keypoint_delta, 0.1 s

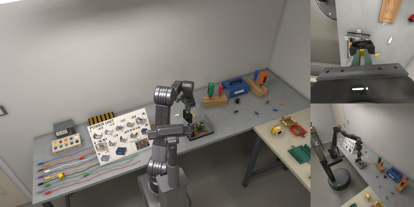R 140 1249 1269, 0 100 0, -53 0 85, 11. Base. Camera 1470, -5 67 74, 100 8 0

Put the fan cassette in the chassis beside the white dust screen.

R516511484492499508509499492 B500500500
